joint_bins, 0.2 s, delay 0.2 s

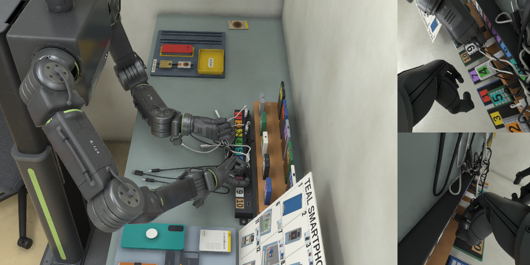R joints 54 46 -100 95 -71 -24 59, 551 -107 51, 94 5 -34, -5 100 1, 2, tips 15 29 90, 15 50 92, 5 37 53, -8 36 47, -18 35 43. L joints 10 8 -59 103 -70 -63 0, 485 6 139, 79 60 -14, -62 77 -17, 13, tips 14 -22 90, 14 -57 91, 5 -36 62, -8 -34 56, -18 -33 50. Torso joints 791. Base. Camera 492 -991 1109, -7 70 -71, 99 11 0

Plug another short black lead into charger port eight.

128 128 128 128 128 128 128 0 128 128 128 128 128 128 128 128 128 128 128 128 128 128 128 128 128 128 128 128 128 128 40 128 128 128 128 128 128 128 128 128 128 128 128 128 128 128 128 128 128 128
